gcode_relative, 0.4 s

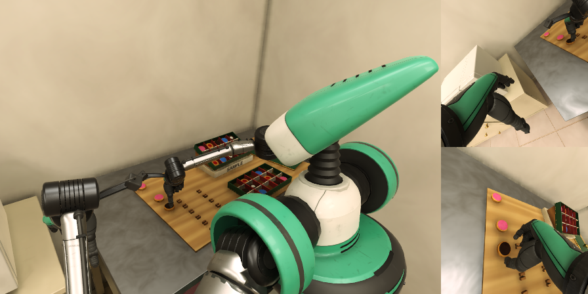R 568 92 56, -1 -1 -100, 89 -46 -1, 31, tips 15 16 125, 15 79 125, 7 44 74, -10 40 66, -21 39 60. L 334 429 246, 0 0 -100, -100 0 0, 96, tips 15 12 123, 21 -106 124, 4 -106 125, -13 -107 122, -28 -104 102. Base. Camera -135 485 689, 66 -60 -45, -65 -76 6

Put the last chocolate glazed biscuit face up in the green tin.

T1 G91 G1 X1.6 Y4.7 Z-2.4 A0.0 B0.0 C0.0 S31.0
